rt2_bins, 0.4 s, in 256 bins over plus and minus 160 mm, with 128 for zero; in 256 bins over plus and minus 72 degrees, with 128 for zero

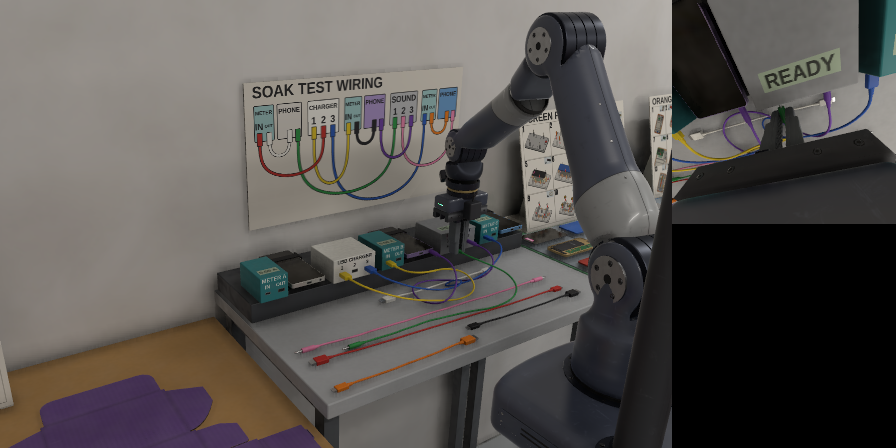R 530 -107 67, 0 0 -100, -1 -100 0, 8. Base. Camera -379 798 591, 78 -51 -35, -54 -84 1

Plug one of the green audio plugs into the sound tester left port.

0 140 128 128 128 128 128 255 128 128 128
